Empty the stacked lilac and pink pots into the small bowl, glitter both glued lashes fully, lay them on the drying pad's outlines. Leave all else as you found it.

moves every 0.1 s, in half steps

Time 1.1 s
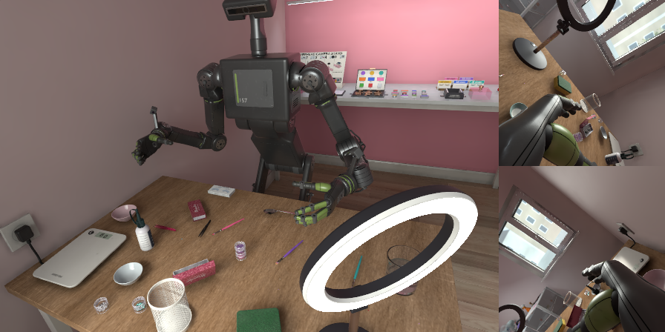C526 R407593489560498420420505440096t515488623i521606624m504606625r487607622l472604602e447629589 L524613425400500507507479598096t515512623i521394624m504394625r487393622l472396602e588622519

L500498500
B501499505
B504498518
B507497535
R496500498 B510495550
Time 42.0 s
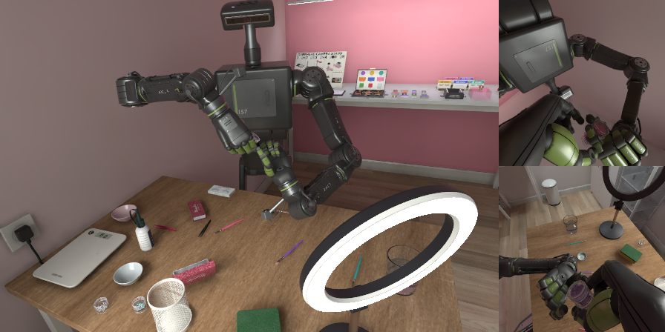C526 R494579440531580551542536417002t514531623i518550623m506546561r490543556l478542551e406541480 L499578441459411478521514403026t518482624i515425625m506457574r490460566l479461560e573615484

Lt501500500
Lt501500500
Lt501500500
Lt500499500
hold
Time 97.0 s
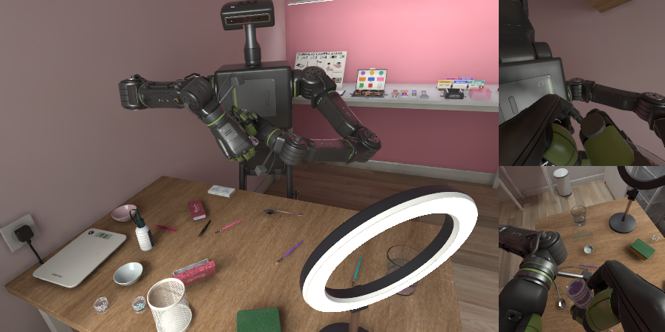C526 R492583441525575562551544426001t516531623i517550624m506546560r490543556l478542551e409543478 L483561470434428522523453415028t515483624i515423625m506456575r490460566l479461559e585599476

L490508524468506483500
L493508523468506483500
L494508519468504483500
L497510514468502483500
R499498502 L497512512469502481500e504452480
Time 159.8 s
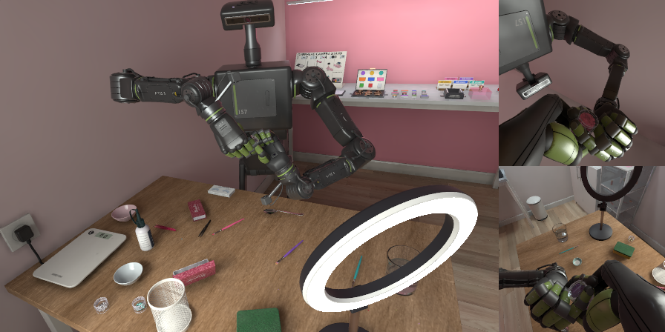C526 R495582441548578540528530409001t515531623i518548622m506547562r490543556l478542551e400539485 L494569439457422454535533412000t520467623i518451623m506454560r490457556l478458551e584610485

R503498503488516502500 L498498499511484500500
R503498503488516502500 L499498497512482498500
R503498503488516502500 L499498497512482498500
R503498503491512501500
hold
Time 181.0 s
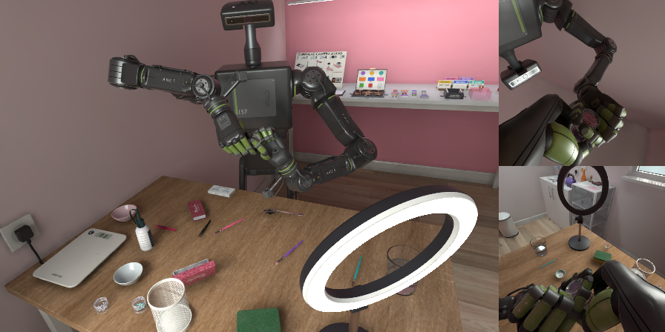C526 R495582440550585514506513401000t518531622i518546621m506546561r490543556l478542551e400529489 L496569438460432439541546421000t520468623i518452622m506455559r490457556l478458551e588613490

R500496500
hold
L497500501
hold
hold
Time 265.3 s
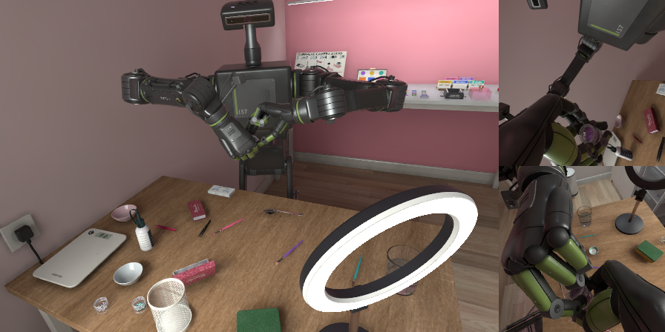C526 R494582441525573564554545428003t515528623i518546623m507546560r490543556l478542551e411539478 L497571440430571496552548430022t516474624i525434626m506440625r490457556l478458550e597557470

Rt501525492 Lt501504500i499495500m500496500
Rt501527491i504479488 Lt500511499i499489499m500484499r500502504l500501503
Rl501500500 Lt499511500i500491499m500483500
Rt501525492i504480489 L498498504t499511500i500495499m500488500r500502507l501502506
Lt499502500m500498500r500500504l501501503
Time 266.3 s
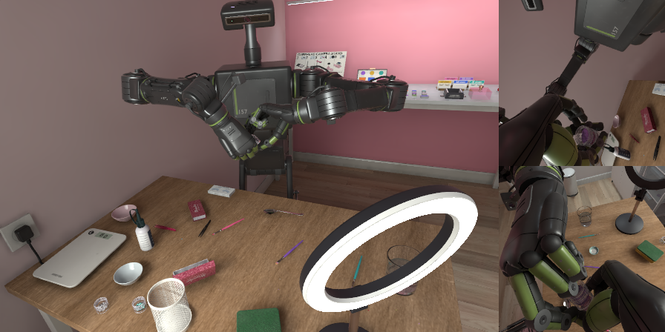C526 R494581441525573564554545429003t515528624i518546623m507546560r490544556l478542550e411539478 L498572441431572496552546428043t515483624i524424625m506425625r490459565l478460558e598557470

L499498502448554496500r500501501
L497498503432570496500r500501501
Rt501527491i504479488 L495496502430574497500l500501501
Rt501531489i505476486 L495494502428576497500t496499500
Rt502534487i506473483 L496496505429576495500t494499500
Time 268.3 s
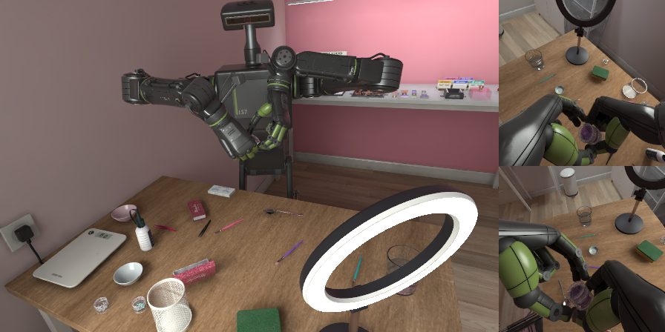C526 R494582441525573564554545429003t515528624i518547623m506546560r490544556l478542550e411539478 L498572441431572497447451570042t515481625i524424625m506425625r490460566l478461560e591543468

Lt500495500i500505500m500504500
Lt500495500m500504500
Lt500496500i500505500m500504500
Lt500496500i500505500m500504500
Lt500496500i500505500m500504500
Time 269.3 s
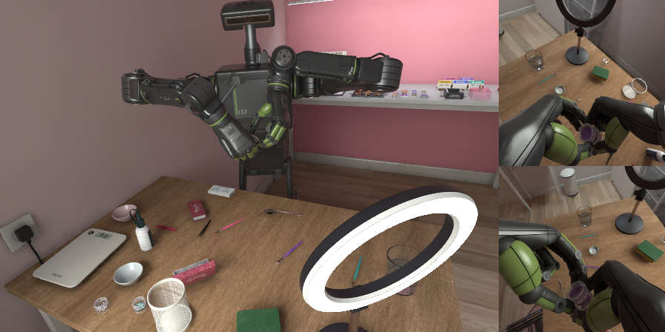C526 R494581441525573564554545429003t515528624i518547623m506546560r490544556l478542550e411539478 L498572441431572497447451570025t515472625i524431625m506434626r490460566l479461560e591542468

Lt503470488i498516495m499513493l501500497
Lt503475491i499514497m500511496r500500497l501500497
Lt503475491i499515496m500511496r500500497
Lt503474491r500500497l501500497
L499498502t503474490r500500497
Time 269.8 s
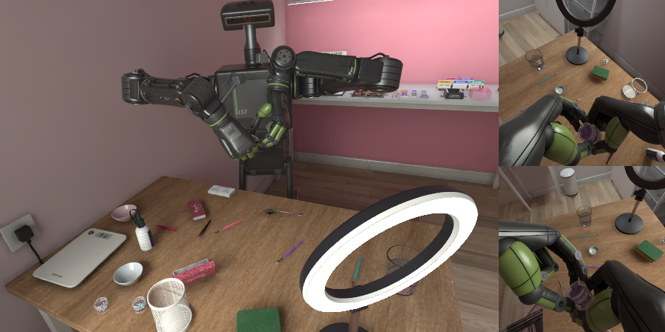C526 R494581441525573564554545429003t516528624i518547623m506546560r490544556l478542550e411539478 L498572442431572498447451569021t515470624i525432625m506436625r490460561l479461555e591543468

hold
Li497516495m500511495r500499497l500500498
Lt503473489
Rt499525492 Lm500512495l500499498
Lr500499498
L500498500l500499499
hold
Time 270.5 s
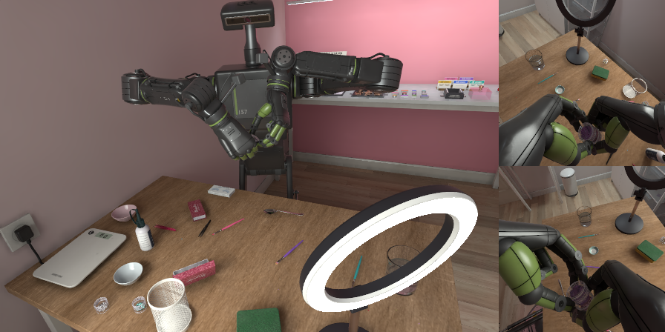C526 R494581441525572564554545429003t515528624i518547623m506546560r490544556l478542550e411539478 L498572441431572498447451569021t515470624i524432625m506436624r490459557l479460552e591543468

Rt500527491i505478487 Lr499499499l500499499
Rt500530489i505475484 L499498502t504469487i497518494m499513494
Rt501532488i506474483 Lt505467486i497519494m499514494r500498499l500499500
Rt501535486i506472481 Lt505466485i497520494l500499500
Lm500514494
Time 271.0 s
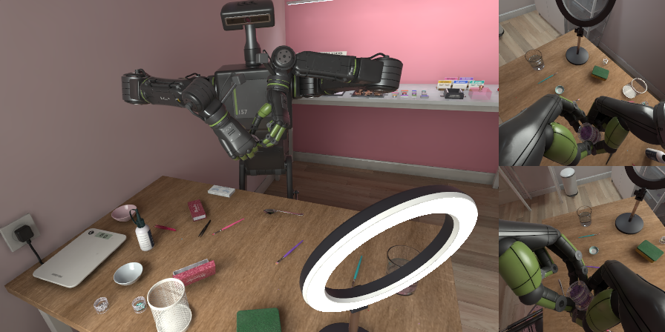C526 R494581441525572564554545429002t515528623i518545622m506546560r490544556l478542550e411539478 L498572441431572498447451569021t515470624i524432625m505436624r490457556l478459551e591543468

Rt500530489i504478486
Rt501533487i505475484 L499498502513484499500
Rt501535486i505474483 L499498502536462502500
L497498501550448503500
Rt500527491i504480489 L497498501556442501500
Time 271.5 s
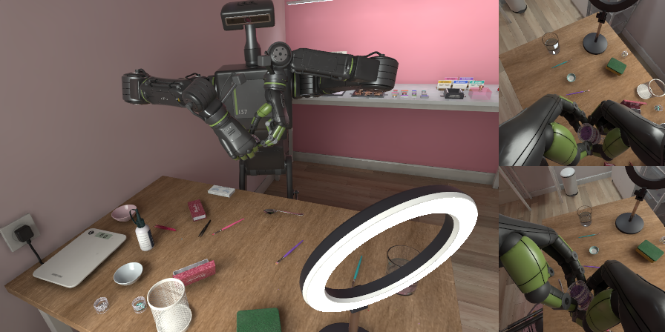C526 R494582441525572564554545429002t515529623i518545622m506546560r490544556l478542550e411539478 L498572441430572497434438542020t513470624i524433625m505436624r490457556l478458551e586541466

Rt500528490i504479488 L497498501556442501500
Rt501532488i505475485 L497496501553444502500
Rt501535486i506472481 L499496502553442502500t509466485
L500498500555442503500
L500498500555444503500
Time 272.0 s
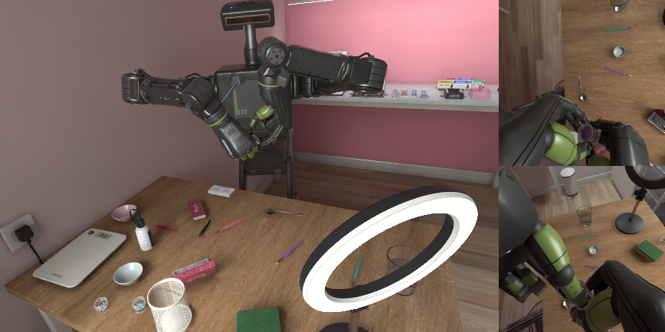C526 R494581441525572564554545429002t515529623i518545622m506546561r490544556l478542550e411539478 L498572441431572497432434469020t513470624i524433625m505436625r490457556l478458551e577541463

Ri506473482 L500498500555444503500
L500500500553444502500
L500500500553442502500
L500498500538458502500
L500500500516482502500
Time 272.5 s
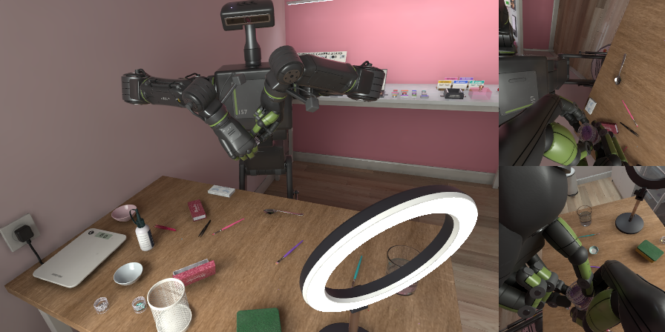C526 R494582441524573564554545429002t515528623i518545622m506546560r490544556l478542550e411539478 L497571441431573498462462416020t514470624i524433625m505437624r490457556l478458551e576546461

hold
Rt501532488i505476486
Rt502535486i506474483
Ri506473482 L502498501506492500500
L500498500523472501500
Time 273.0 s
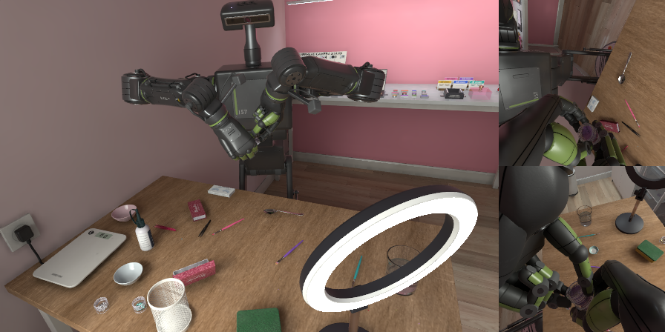C526 R494582441525572564554545429002t515528623i518546622m507546561r490544556l478542550e411539478 L497571441431572498466465413020t514470624i524433625m505437624r490457556l478458551e577547461

L500500500540456501500
L503500499547450502500
Rt502531489i505477487 L501500498549448503500
Rt501526492i504481490 L500500500549446503500
Rt501530490i504478487 L502500501549448503500
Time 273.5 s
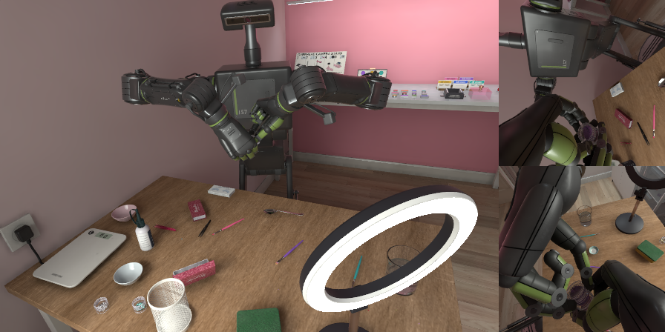C526 R494582441525573564554545429003t515528624i518547623m507546561r490544556l478542550e411539478 L497571440431573498509506401020t514470624i524432626m505436624r490457556l478458551e583553463

Rt501526492i504479489 L502500501549448503500
R499498502500500500500t501527491i504479488 L502500501549448501500
Rt502526492i504480489 L502500501549448501500
R499496502 L502502501549446503500t507466485i497521493
L501500503549446503500
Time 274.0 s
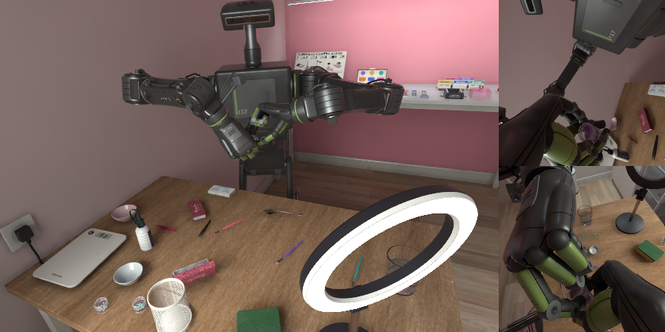C526 R494582441524572565554545429003t514528624i518547623m507546561r490544556l478542550e412539478 L498572439432573498552547429020t516470624i524432626m505437624r490457556l478458551e595559469

L501500503549448503500
L501500503549448503500
L501500503542456502500
L498500504523476501500
L497500503506492500500
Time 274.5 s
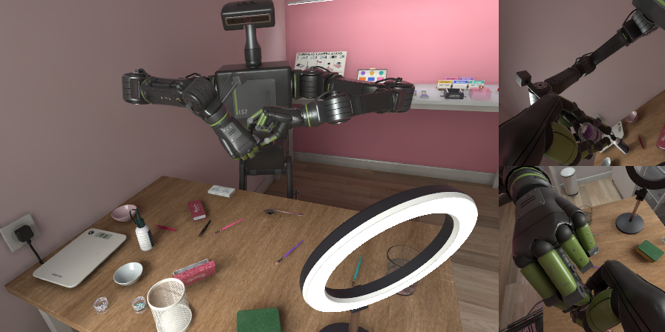C526 R494581442524572564554545429003t514528624i518546623m507546561r490544556l478542550e411539478 L499572439431573499571567477020t517470624i523432626m505437624r490457556l478458551e606561476

hold
hold
Lt504466485m500512495
hold
hold
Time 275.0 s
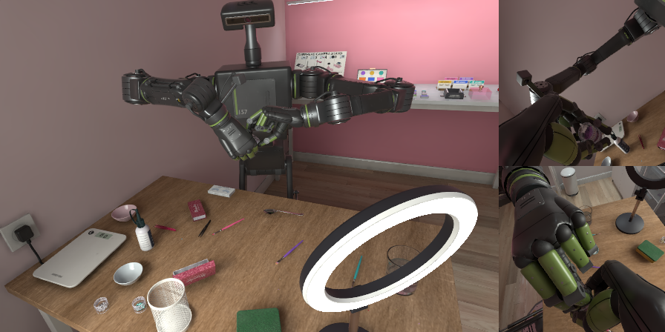C526 R494582441525572564554545429003t514528624i518546623m507546561r490544556l478542550e411539478 L498572439431573499571567478020t517470624i523432626m505437624r490457556l478458551e606561477

hold
L499498502
L501496503
L504492502t503466485i498521492
L506490502
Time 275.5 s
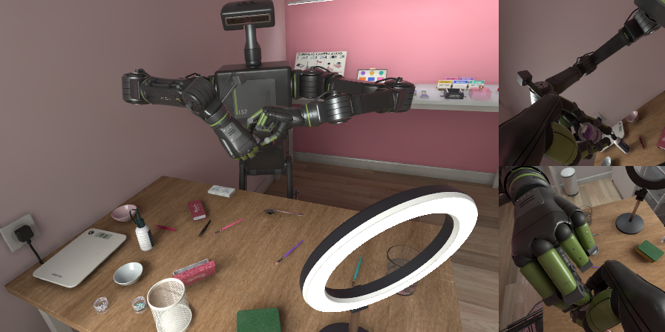C526 R494581441525572564554545429003t514528624i518546623m507546560r490544556l478542550e412539478 L499572439431573499571567477020t516470624i523432626m505437624r490457556l478458551e606560477

L506490502
L506490502
L506492502
hold
hold
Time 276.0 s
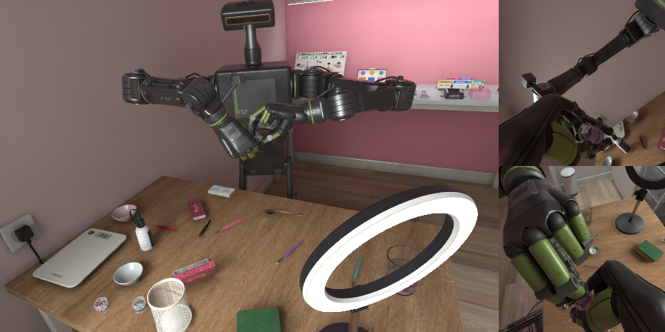C526 R494581441524572564554545429003t515528624i518546623m506546560r490544556l478542550e412539478 L501570439431573499571567477020t514470624i525432625m505437625r490457556l478458551e607560478

R490508503
R480516501
R470522494498502499500
R460528488497506501500
R446534480496508500500
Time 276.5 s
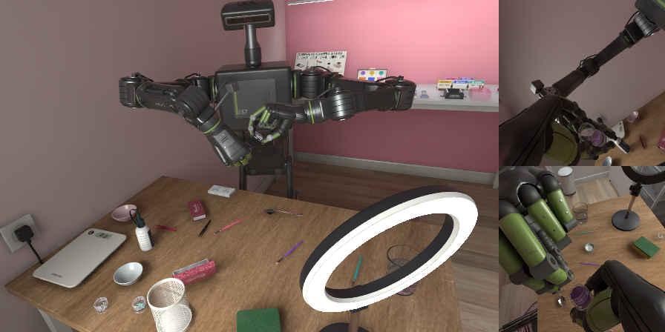C526 R488587440526573563552545427003t515528624i518546623m506546560r490544556l478542550e407542479 L501570439431573499571567477020t514470624i525432625m505437625r490457556l478458551e607560478

R436538472494510500500e465518516
R427544466492512499500
R421548461489512500500 Lt507466485
R421550461491514501500
R420548463491514501500
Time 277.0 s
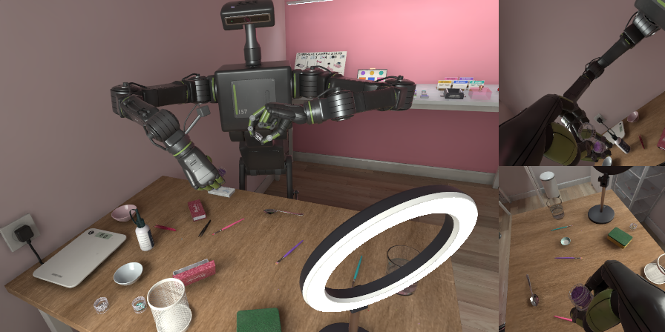C526 R469600429532577554544539419003t515528624i518546623m506546560r490544556l478542550e397549484 L500570439431573499571567477020t515470624i525432625m505437624r490457556l478458551e607560478

R418548462489514500500e474526517
R418548462488516502500e475522518
R418546462488516502500e481522514
R418546462489516500500
R417546464489516500500 Li496522492
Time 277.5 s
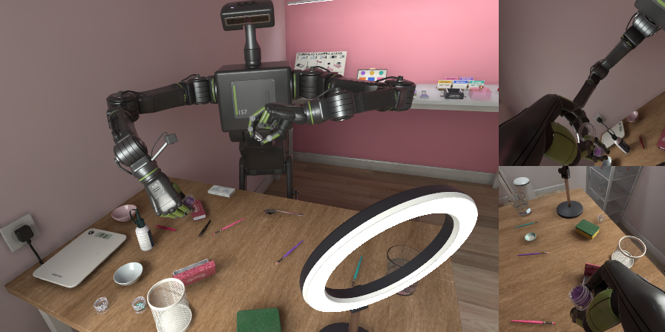C526 R446614418539582542531531410003t515528624i518546623m506546560r490544556l478542550e391556489 L500570439431573499571567478020t515470624i525432625m505437624r490457556l478458551e607560478

R417542464487518501500
R417544466487518501500
R414544467487518501500
R413540469487520501500t502528490i504479488e495526507
R413538471487522501500t502526491i504481489e496522509
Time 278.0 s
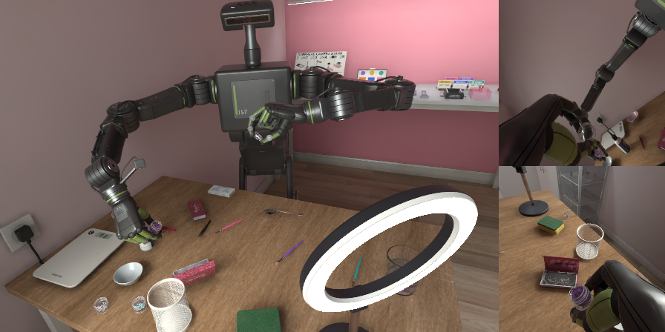C526 R425625408544586526516521404003t515528624i518546623m506546560r490544556l478542550e388565493 L500570439431573499571567477020t516470624i524432625m505437624r490457556l478458551e607560478

R411538470485522500500t502526492
R412538473485522500500t502529490i504478487
R410534472484524502500t502526492i504482490
R417532475484524502500
R449520488t502528491i504480489
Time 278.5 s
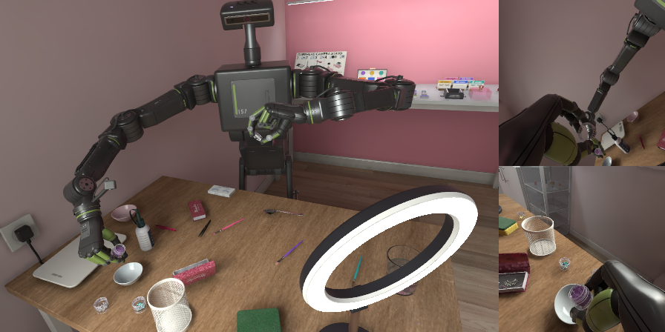C526 R399636400546588505495508400003t515528624i518546622m506546560r490544556l478542550e389574494 L500570439431573499571567477020t516470624i524432625m505437624r490457556l478458551e607560478

R486504498496504500500t503531489i505477487
Rt502530490i504478488
Rt501526492i504481490
Lt504467485
hold
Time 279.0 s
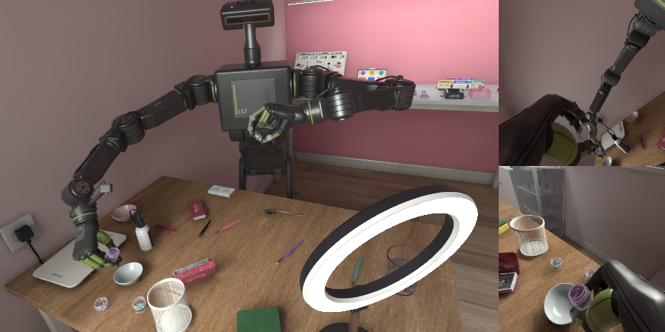C526 R395638398546589500491505401003t515528624i518547623m506546560r490544556l478542550e389575494 L500570439431573499571567477020t516470624i524432625m505437624r490457556l478458551e607560478

R502496501
R504494500
hold
hold
hold
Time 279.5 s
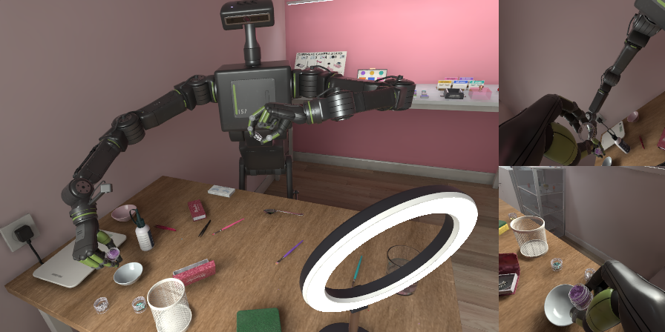C526 R396637398546589500491505401003t515528624i518547623m506546560r490544556l478542550e389575494 L500570439431573499571567477020t515470624i524432625m505437624r490457556l478458551e607560478

hold
R502514501503500510500
R502526501504500521500
R500520500504500528500
R497506501505502530500e502470490
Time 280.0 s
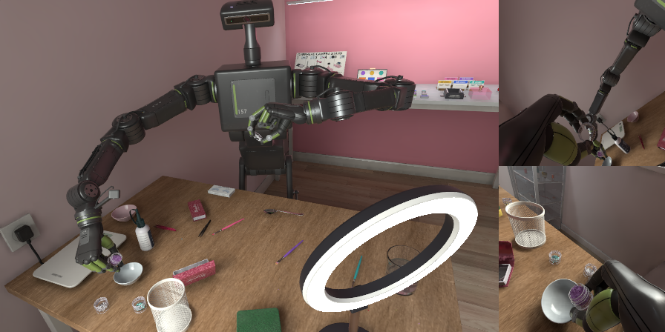C526 R395642398535594502490506401003t515528624i518547623m506546560r490544556l478542550e390574492 L500570439431573499571567477020t515470624i524432625m505437624r490457556l478458551e607560478

R497500503505502530500
R498498504504500528500
R498498504504500528500
R499496502506500528500
R501496503506500528500
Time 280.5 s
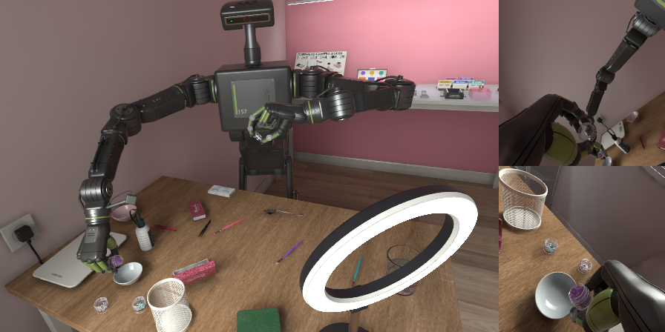C526 R393643398511599506488508401003t515528624i518547623m506546560r490544556l478542550e391565490 L500570439431573499571567477020t515470624i524432625m505437624r490457556l478458551e607560478

R501496503504500528500
R498496504505500526500
R501496503505500526500
R501496503504500528500e518498483
R504494502504500528500
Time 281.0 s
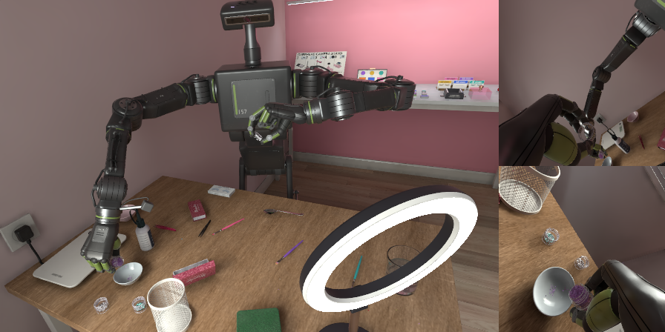C526 R393642398483598511486509401003t515528624i518547623m506546560r490544556l478542550e395560486 L500570439431573499571567477020t515470624i524432625m505437624r490457556l478458551e607560478

R501496503506500528500
R502496501506498528500e524506484
R504496502504500528500
R504498502504500528500e525514482
R504496502504500528500
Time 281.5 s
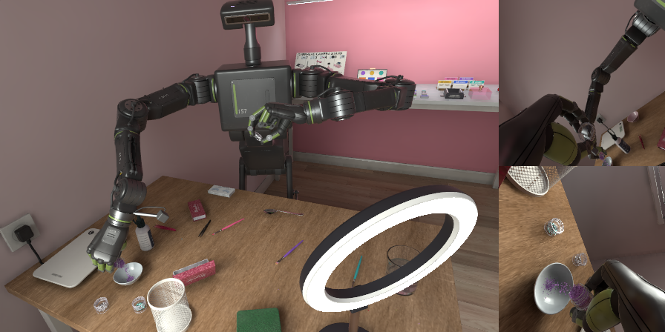C526 R392642398458590516483510402003t515528624i518547623m506546560r490544556l478542550e400561482 L500570439431573499571567477020t515470624i524432625m505437624r490457556l478458551e607560478

R504494502505500526500
R504490500504500528500e528514485
R506494502505500530500 Lt503467486
R506496502506500533500
R504494500506500533500
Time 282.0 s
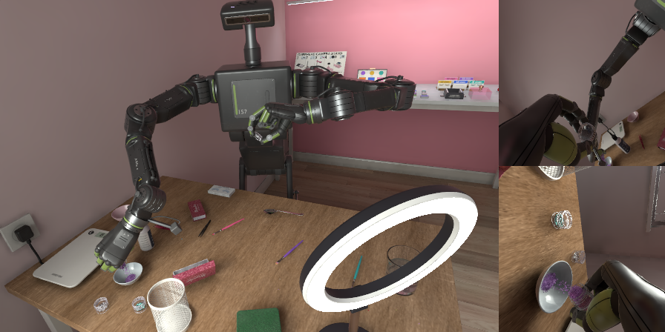C526 R392640398436574520480510402003t515528624i518547623m506546560r490544556l478542550e408564477 L500570439431573499571567477020t514470624i524432625m505437625r490457556l478458551e607560478

R506492500504498532500e536524485
R506494500505498530500e534528490
R504496502503500519500
hold
hold
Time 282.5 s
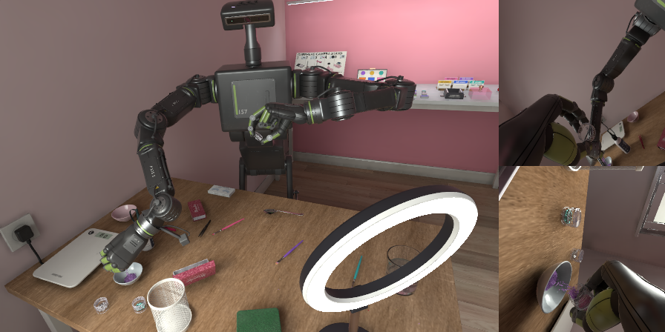C526 R393639398422559522479509403003t515528624i518547623m506546560r490544556l478542550e415569474 L500570439431573499571567477020t514470624i524432625m505437625r490457556l478458551e607560478

hold
Lt506467486m501513494
Rt500526492i504480489
hold
hold
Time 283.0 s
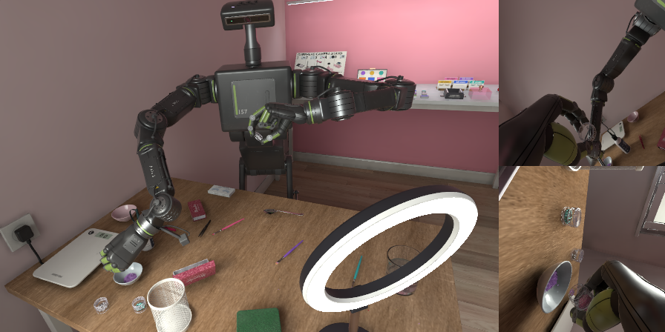C526 R393639398422559522479509403003t515528624i518547623m506546560r490544556l478542550e415569474 L500570439431573499571567477020t515470624i524432625m507437625r490457556l478458551e607560478

Lt505470488i497520493m499510495
Lt504477492i497517495m499507497
R498498506
hold
hold
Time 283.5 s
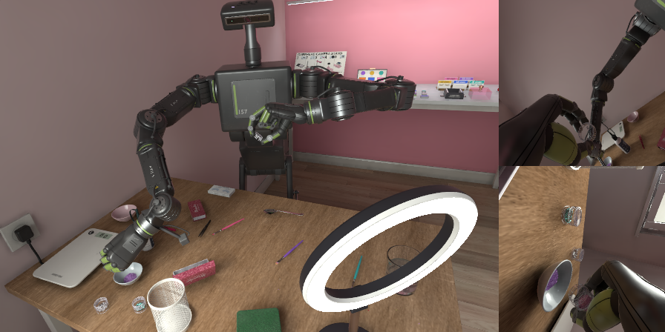C526 R393639398422559522479509403003t514528624i518546623m506546560r490544556l478542550e415569475 L500570439431573499571567477021t516470624i523432625m506437624r490457556l478458551e607560478

R499498502
hold
hold
hold
hold
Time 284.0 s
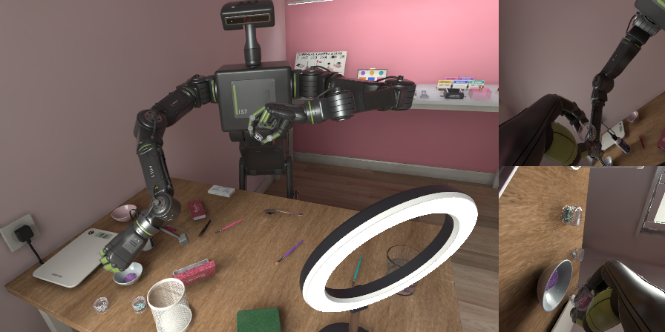C526 R393639398422559522479509403003t514528624i518546623m506546560r490544556l478542550e415569475 L500570439431573499571567477021t516471624i523432625m506437624r490457556l478458551e607560478

R498484504497500486500
R498472504495500470500
R501464507497500464500t502528491i504479488 L498496504
R514464512501498466500t502526492i504480489
R534460518503496467500
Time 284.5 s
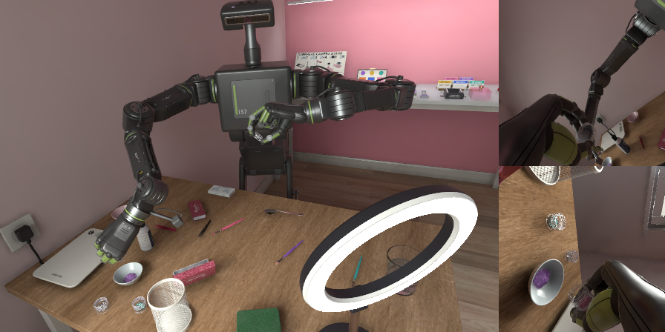C526 R395633399438576521482512402003t515528624i518546623m506546560r490544556l478542550e404561479 L500570439431573499571567477021t516471624i523432625m506437624r490457556l478458551e607560478

R550458525507496468500
R564456533512494470500t502528491i504479488e482466512
R574456536514492471500t503531489i505476485m500499502 Lt502476492
R581456540516492472500t503534487i506473483
R581456540516492472500t504536485i505474484
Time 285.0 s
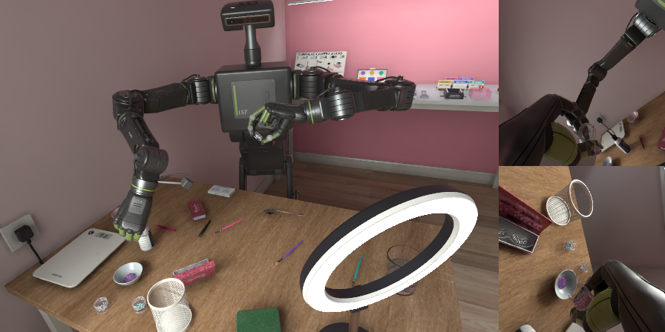C526 R411623407458587524492523403003t515528624i518545622m506546560r490544556l478542550e398553484 L500570439431573499571567477021t515471624i523432625m506437624r490457556l478458551e607560478

R584458538517492470500
R582456538517492470500t504536485
R582456538516492472500e505484498
R582456538516492472500e509484495
R582456538516492472500t503533487i505476485e512488492
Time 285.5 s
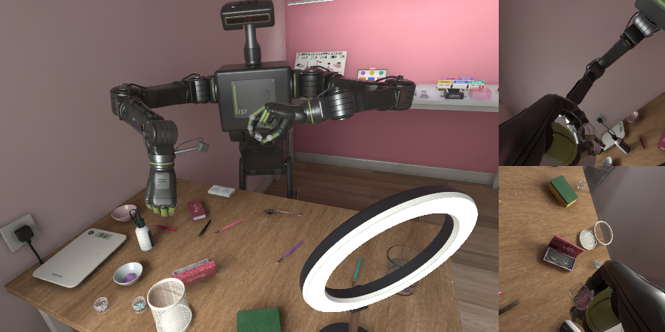C526 R437611418482592536511538408002t516529623i518546623m506546561r490544556l478542550e398549484 L500570439431573499571567477021t515471624i523432625m506437624r490457556l478458551e607560478

R582460538517492470500t503534486i505475484
R582460538517492470500t503536485i505473483
R581458540516490472500
R582458538516490472500i505474484
R582458538516492472500t503533487i505476486
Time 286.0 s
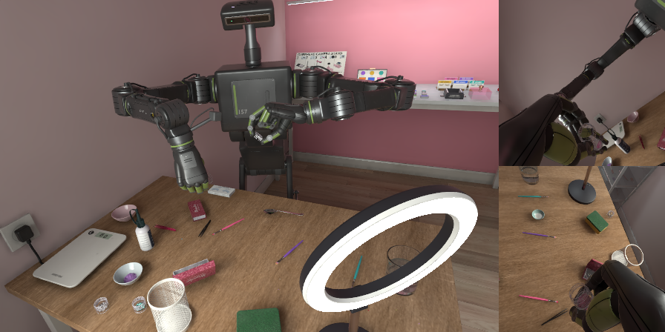C526 R461600428503587548530545416002t516529623i518546623m506546561r490544556l478542550e401549482 L500570439431573499571567477021t515471624i523432625m506437624r490457556l478458551e607560478

R582460538516492472500t502530489i504479488e521500487
R580460537517492470500t501526491i503482490
R578460536516492472500
R571464533514494476500t501528490i504480489
R560468527510494480500t501526491i503481490
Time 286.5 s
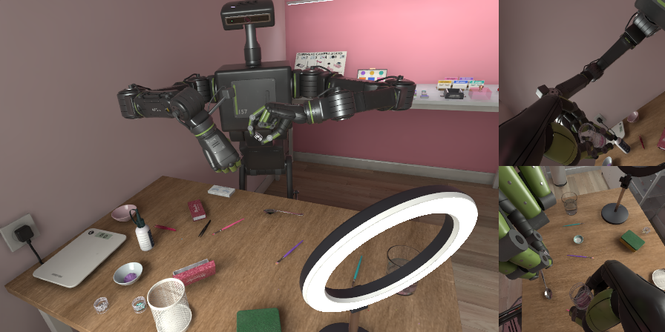C526 R484589438520577561548547426003t517529623i518547623m506547561r490544556l478542550e406550478 L500570439431573499571567477021t515471624i523432625m506437624r490457556l478458551e607560478

R548472520507496483500t501526492
R535476514505498489500
R522480509
R517480505
R514482503
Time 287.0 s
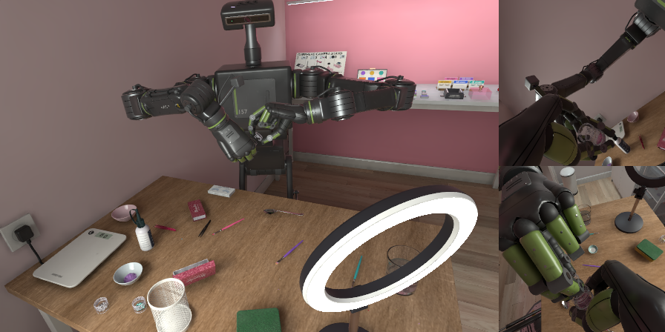C526 R493583441525573564554545429003t517529624i518547623m506547561r490544556l478542550e411550476 L500570439431573499571567477021t515471624i523432625m506437624r490457556l478458551e607560478

R507490503
R501496503
hold
hold
hold
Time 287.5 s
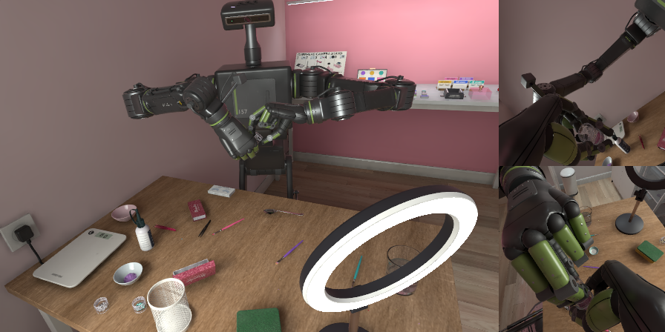C526 R494581441525573564554545429003t517529624i518547623m506547561r490544556l478542550e411549476 L501570439431573499571567477021t515471624i523432625m506437624r490457556l478458551e607560478

L502500505494494509500
L505504509488488519500
L507506509485486520500
L505504509485486520500
L501504507488488519500
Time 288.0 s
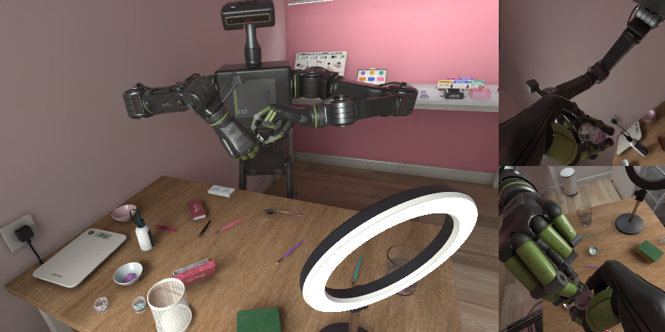C526 R495581441525573564554545429003t517529624i518547623m506547561r490544556l478542550e411549476 L502570440423561485563574477021t515471624i523432625m506437624r490457556l478458551e612567483

L500504506490492515500
L498504506494494510500t504475491
L496504505498496506500
hold
hold
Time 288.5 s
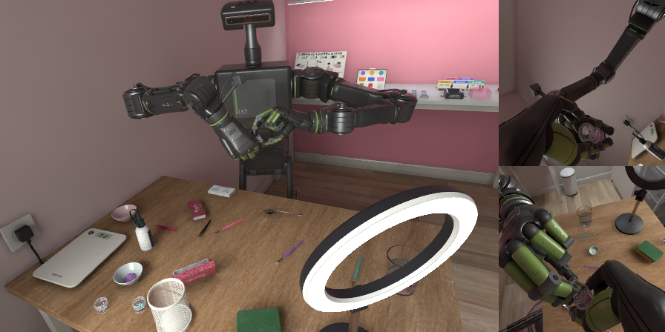C526 R494581441525573564554545429003t517529624i518547623m506547561r490544556l478542550e411550476 L501572441419554478558578477021t515471624i523432625m506437624r490457556l478458551e614572486

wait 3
L497498501497500501500
hold
L495498502498502499500
hold
hold
